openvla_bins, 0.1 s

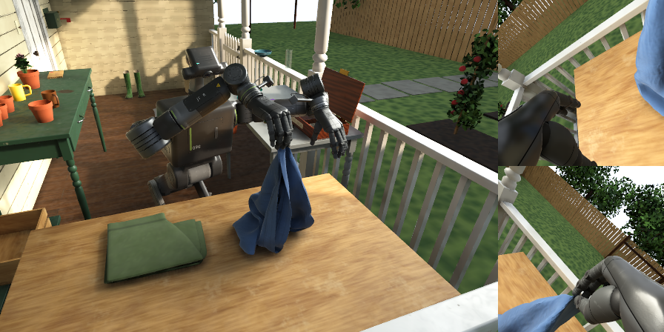R 93 -63 881, 25 94 23, 64 2 -77, 0, tips 13 45 122, 21 56 126, 3 56 125, -12 50 122, -28 52 110. L 265 -62 1132, 0 87 50, -56 -41 72, 96, tips 15 12 123, 21 -106 124, 4 -106 125, -13 -107 122, -28 -104 102. Base. Camera 756, 0 -87 -50

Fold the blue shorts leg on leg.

126 120 125 125 130 126 0 128 128 128 128 128 128 128 128 128 128 128 128 128 128 128 128 128 128 128 128 128 255 128 128 128 128 128 128 128 128 128 128 128 128 128 128 128 128 128 128
